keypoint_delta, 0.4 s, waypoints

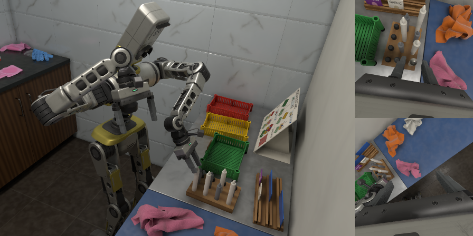R -78 495 761, 29 91 -30, -72 0 -69, 110. L 146 781 902, 52 82 -24, -42 0 -91, 40. Base. Camera 936, 4 52 85, 100 -9 0

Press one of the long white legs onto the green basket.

R500500500 L508544497502498499500499500
